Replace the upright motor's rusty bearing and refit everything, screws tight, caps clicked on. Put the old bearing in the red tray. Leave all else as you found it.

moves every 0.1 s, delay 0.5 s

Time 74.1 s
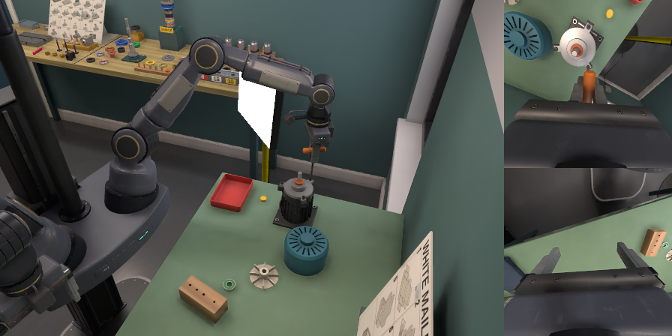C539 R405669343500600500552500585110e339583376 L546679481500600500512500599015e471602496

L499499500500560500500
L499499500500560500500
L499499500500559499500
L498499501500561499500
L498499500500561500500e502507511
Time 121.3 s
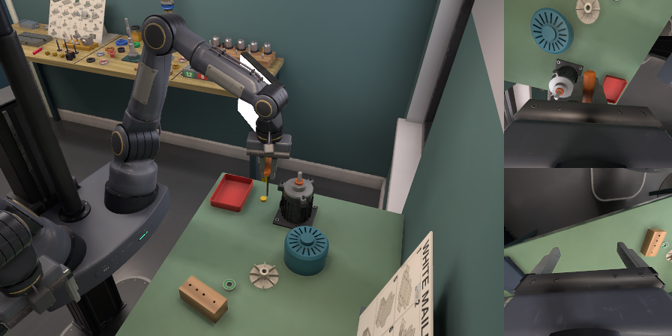C539 R405669343500600500552500585110e339584376 L509673449500600500405500532015e446585485

L484508472499546500500
L484508471500548500500
L484509470500548500500
L484509470500548500500
L484509471499547500500
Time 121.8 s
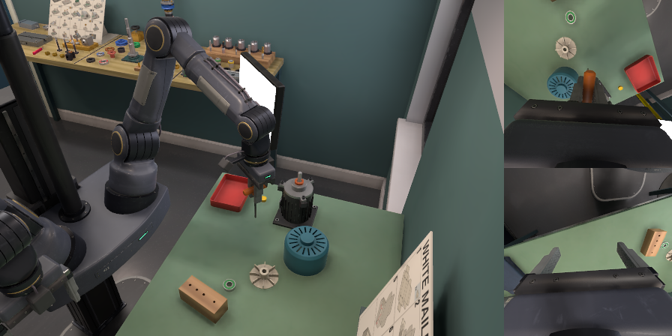C539 R405669343500600500552500585110e339584376 L501677434500600500457500590015e448586482

L484509472499546500500
L484509472500546500500
L483508471500548500500
L484508471500547500500
L484509472500547500500
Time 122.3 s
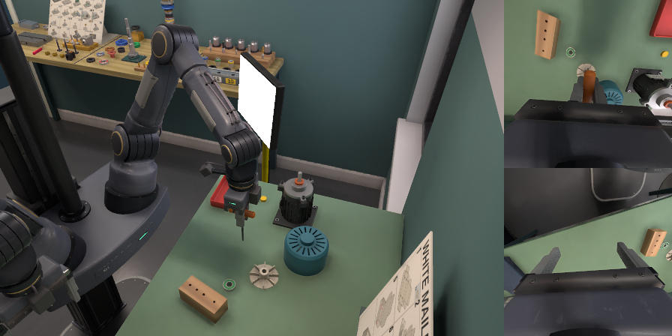C539 R405669343500600500552500585110e339584376 L493683418500600500543500590015e453588475

L484509472499547500500
L484508472499545500500
L486508475499541500500e513515483
L488507480500533500500
L493507488500521500500
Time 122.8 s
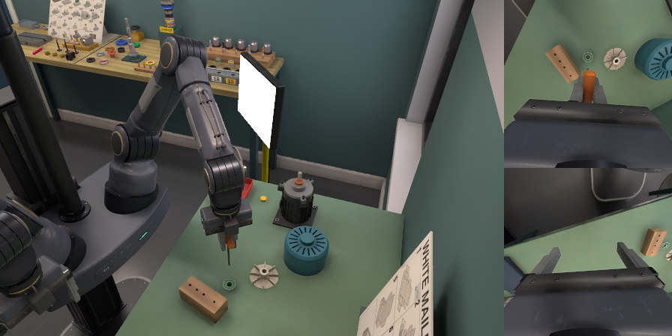C539 R405669343500600500552500585110e339584376 L483688400500600501599500516015e461595464

L495507494500512500500
L498505498499505500500
hold
L500499501500500500500
hold
